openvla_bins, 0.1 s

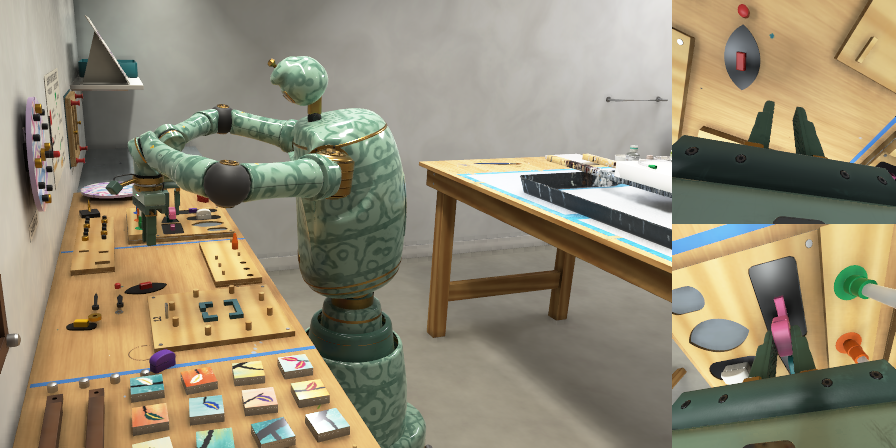R -482 -39 1829, -4 95 29, -94 6 -32, 18. L -443 34 1474, -7 96 27, -52 -26 81, 25. Base. Camera 557, 3 -96 -28

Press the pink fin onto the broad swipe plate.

128 129 127 128 128 128 0 130 139 112 129 127 125 57 128 128 128
